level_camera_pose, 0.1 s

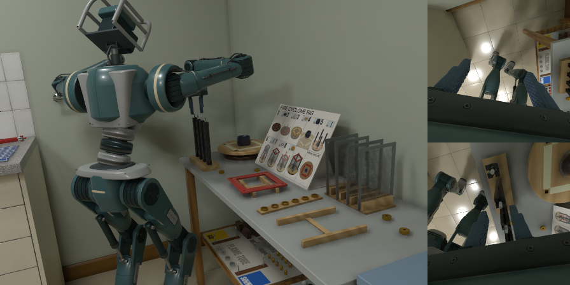R -100 240 1697, 1 100 0, 94 -1 35, 36. L -478 181 1843, 0 100 0, 99 0 -13, 91. Base. Camera 1251, -2 23 97, 100 8 0
R475560674501600500594499535036 L380545711500600500599500487091 B500500500

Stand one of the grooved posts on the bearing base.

R476566676500600500594500535036
